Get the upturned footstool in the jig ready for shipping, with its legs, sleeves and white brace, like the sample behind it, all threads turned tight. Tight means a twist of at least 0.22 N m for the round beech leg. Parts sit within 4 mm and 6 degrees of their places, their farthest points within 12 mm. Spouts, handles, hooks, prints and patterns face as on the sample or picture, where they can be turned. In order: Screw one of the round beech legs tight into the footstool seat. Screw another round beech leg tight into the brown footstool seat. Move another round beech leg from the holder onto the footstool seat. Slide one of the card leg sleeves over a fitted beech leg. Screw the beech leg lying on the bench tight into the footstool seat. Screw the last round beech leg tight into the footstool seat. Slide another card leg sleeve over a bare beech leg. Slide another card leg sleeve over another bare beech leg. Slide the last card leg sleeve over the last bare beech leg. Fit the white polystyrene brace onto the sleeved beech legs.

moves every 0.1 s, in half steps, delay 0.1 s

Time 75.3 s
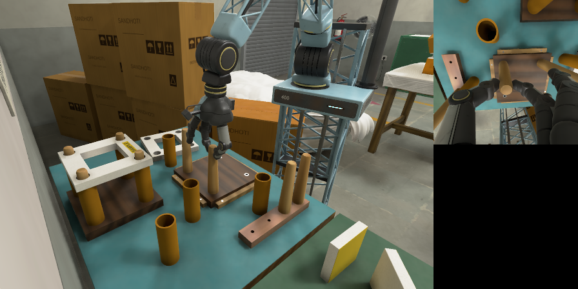C527 R497592420496600505447494585020t500477674i530594676m500521677r470595676e563440466

R502500499502522499500
hold
hold
R503500501500518500500
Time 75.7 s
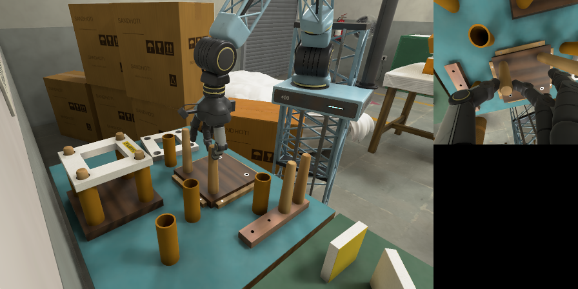C527 R496592419497600506461493592020t500477674i530594676m500521677r470595676e563441465

R503500501500534500500
R504500500500526500500
hold
hold
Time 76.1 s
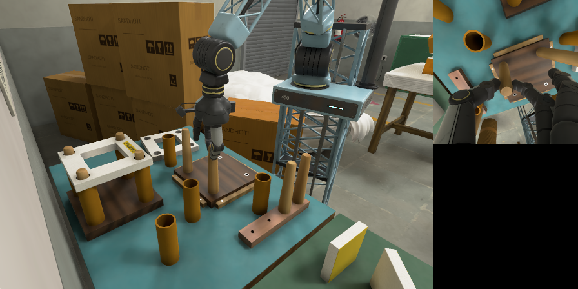C527 R496592419497600506475494597020t500478674i530594676m500521677r470595676e564442463

Rt500520492m500468485
R507500501501498497500t500507498m500488496
R507498501501496497500t500499500m500500501
R508494503500496500500m500500499
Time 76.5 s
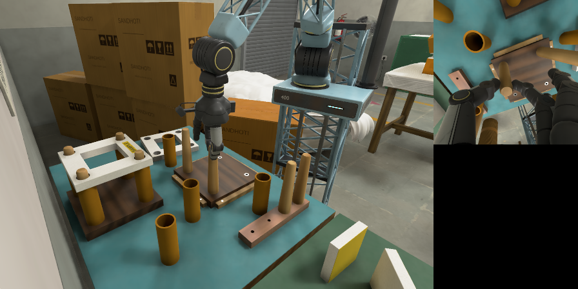C527 R496592419498600506474494596021t500477675i530594676m500522678r470595676e564442463

R506478503m500500499
R505456502500498500500t500499500
R512440496502492499500t500497500i500504498m500502500r500504498
R527436488502482499500t500492500i500512494m500507500r500512494
